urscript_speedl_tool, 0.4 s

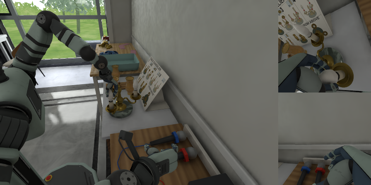R 69 360 249, -1 57 82, 100 -1 1, 47, tips 12 -1 104, 12 79 105, 5 37 62, -9 34 55. L -161 442 641, -23 93 -29, -59 -37 -72, 32, tips 13 -17 104, 20 -61 105, 5 -62 105, -8 -34 51. Base. Camera 648, 1 55 83, 100 -1 0

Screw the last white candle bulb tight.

speedl(in_tool([0.000, 0.000, 0.000, 0.00, 0.00, 0.00]), a=5) # right
rq_move(108) # right
set_thumb([0.000, 0.000, 0.000]) # right
set_index([0.000, 0.000, 0.000]) # right
set_middle([0.000, 0.000, 0.000]) # right
set_ring([0.000, 0.000, 0.000]) # right
speedl(in_tool([0.005, 0.002, 0.002, -0.01, -0.83, 2.02]), a=5) # left
rq_move(203) # left
set_thumb([0.000, 0.000, 0.000]) # left
set_index([0.000, 0.000, 0.000]) # left
set_middle([0.000, 0.000, 0.000]) # left
set_ring([0.000, 0.000, -0.005]) # left
set_base([0.000, 0.000, 0.000])
